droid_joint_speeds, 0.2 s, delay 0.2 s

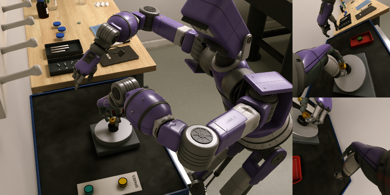R joints 130 67 -91 110 77 -56 3, 563 -245 125, 29 -18 -94, 75 65 10, 35, tips 16 12 124, 15 81 125, 6 43 74, -10 40 66. L joints 123 31 -86 102 92 -59 7, 496 -35 92, 0 1 -100, -41 91 1, 26, tips 16 -26 125, 24 -66 125, 6 -67 125, -10 -41 58. Torso joints 421. Base. Camera 665 862 888, -25 -75 -61, -95 32 -1

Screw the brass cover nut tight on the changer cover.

[0.00, 0.00, 0.00, 0.00, 0.00, 0.00, 0.00, 0.63, 0.000, 0.000, 0.000, 0.000, 0.000, 0.000, 0.000, 0.000, 0.000, 0.000, 0.000, 0.000, 0.19, -0.43, -0.13, 0.19, -0.75, -1.13, 2.47, 0.72, 0.000, 0.000, 0.005, 0.000, -0.009, 0.005, 0.005, -0.005, 0.005, 0.000, -0.002, 0.014, 0.001, 0.000, 0.000, 0.00]
